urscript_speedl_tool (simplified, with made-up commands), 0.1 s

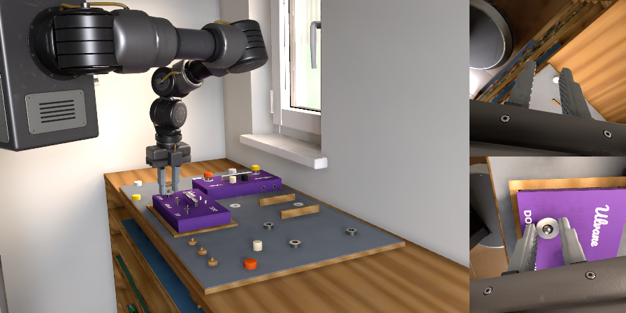R -192 349 1269, -8 99 10, 82 0 57, 27. L -492 156 1560, 0 100 0, 53 0 85, 30. Base. Camera 420, -1 21 98, 100 4 0

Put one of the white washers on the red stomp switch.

right: speedl(in_tool([0.012, 0.001, 0.004, -0.02, -0.03, 0.00]), a=5)
right: rq_move(254)
left: speedl(in_tool([0.000, 0.000, 0.000, 0.00, 0.00, 0.00]), a=5)
left: rq_move(186)
set_base([0.000, 0.000, 0.00])
